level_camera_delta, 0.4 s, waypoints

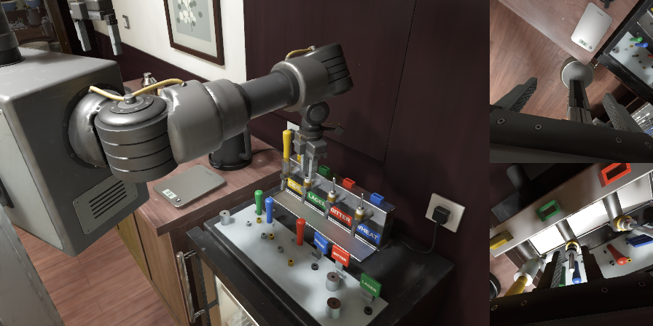R 170 592 891, 0 100 0, 38 1 -93, 33. L -386 206 933, 0 100 0, 87 0 -50, 110. Base. Camera 766, -2 53 85, 100 4 0

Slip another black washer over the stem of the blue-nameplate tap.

R501484499500500500501 L500500500 B500500500
